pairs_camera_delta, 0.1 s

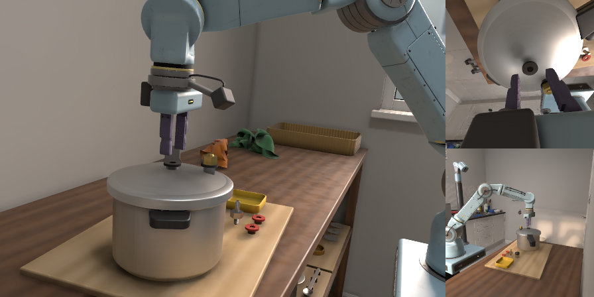R -84 -4 612, -9 97 22, 33 -18 93, 40. Camera 335, 8 -97 -21

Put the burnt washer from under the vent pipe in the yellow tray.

position x=+0 y=+10 z=+3
